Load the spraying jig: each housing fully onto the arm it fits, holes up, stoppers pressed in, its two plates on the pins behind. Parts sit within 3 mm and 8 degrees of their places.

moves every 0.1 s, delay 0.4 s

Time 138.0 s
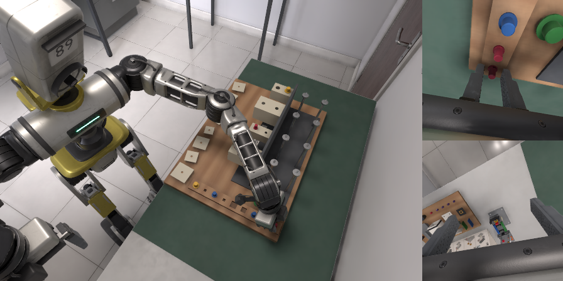C557 R430631267500600500567500574110e362597279 L551711309530594484548500588026e508656385

hold
hold
L500496500
L500489500
L498478505e504485509
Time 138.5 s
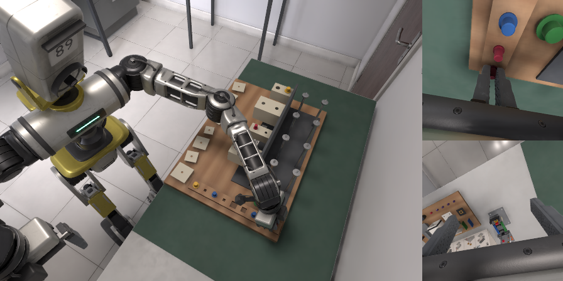C557 R430631267500600500567500574110e362597279 L551711309530594484548500588009e508656385

L495469515e509481520
L493462524
L491458528500500500500
L491456528
L491456529
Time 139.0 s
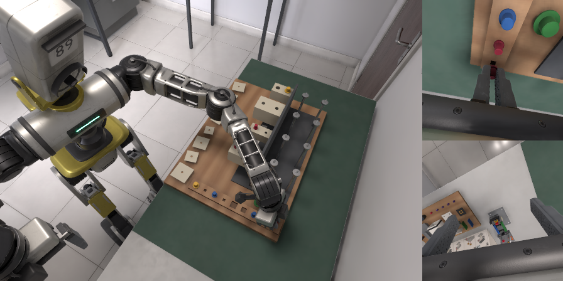C557 R430631267500600500567500574110e362597279 L551704311530594483548500588009e510650389

L491458531
L491461535
L492469541e500486538
L493478547e499492542
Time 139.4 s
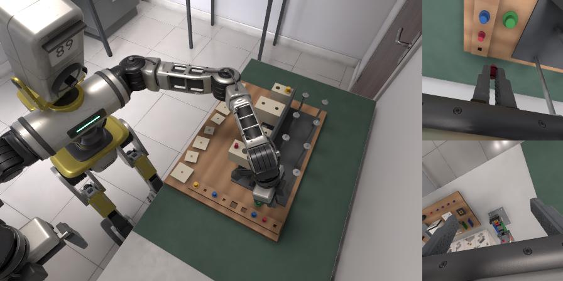C557 R430630267500600500567500574110e362597279 L547686323531594483548500588009e513643403

L495488551e497500545
L498497553e494505547
L501502553
L505504553
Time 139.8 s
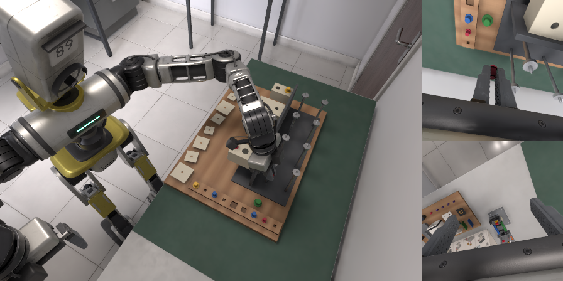C557 R430631267500600500567500574110e362597279 L543671339531594483548500588009e513638419

L508508549
L510512543
L509514531
L506515519
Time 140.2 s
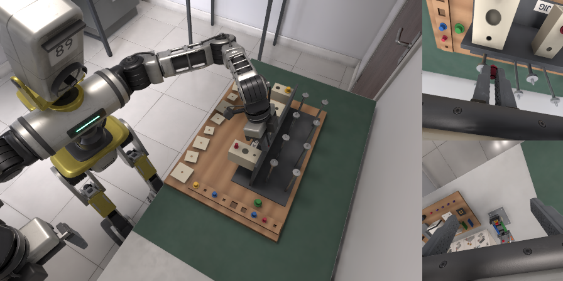C557 R430631267500600500567500574110e362597279 L543670361530594483548500588009e509641440

L503513509
hold
L500502500
hold
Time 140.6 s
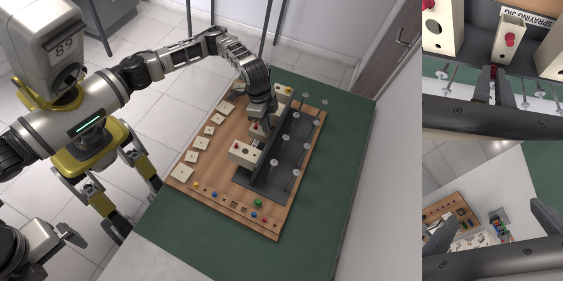C557 R430630267500600500567500574110e362597279 L547675378530594483548500588009e504645451

hold
L500504499
L499507499501500500500
L499510500
L500513500
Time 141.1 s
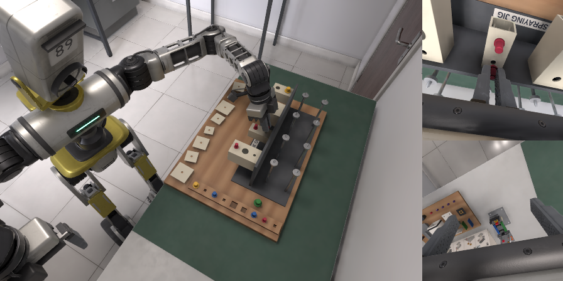C557 R430631267500600500567500574110e362597279 L547678379530594484548500588009e504645452

L500522500
L501529500
L501519500
L501503500
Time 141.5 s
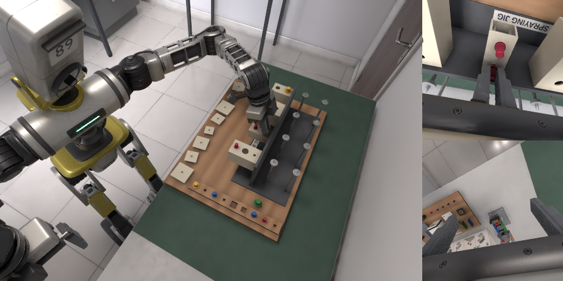C557 R430630267500600500567500574110e362596279 L547681379530594484548499588009e504646453

L501500500
L500499499
hold
hold
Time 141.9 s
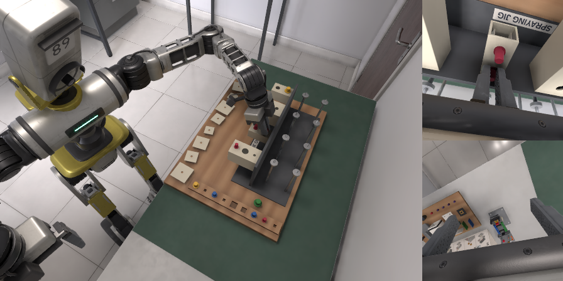C557 R430631267500600500567500574110e362597279 L547682379532593483548499588009e503646453

L500499499500500500515
hold
hold
L501500501
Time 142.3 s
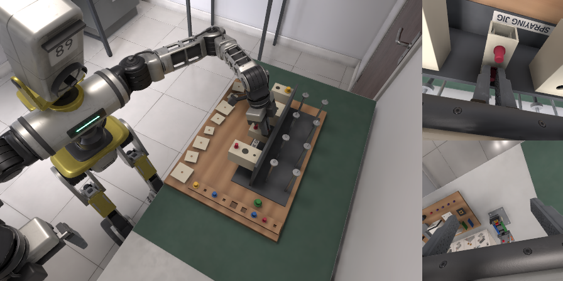C557 R430630267500600500567500574110e362597279 L547682379530594484548499588009e504646452

hold
L500500500
L500498500
L500490500
